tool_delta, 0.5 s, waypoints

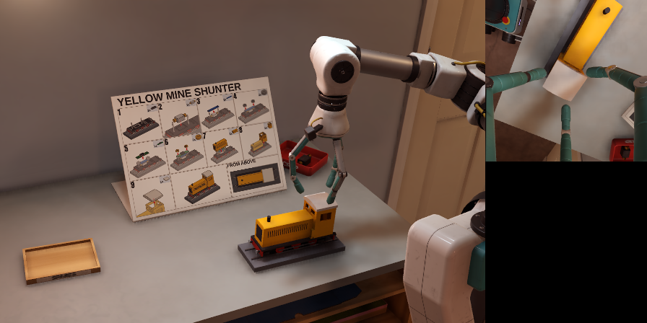R 211 727 1204, 0 100 -1, -42 1 91, 68, tips 0 -40 199, 36 20 200, -35 20 199. Camera 878, 3 48 88, 100 -5 0

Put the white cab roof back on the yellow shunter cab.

R540501444500500500521t500489501i509505500m491505500
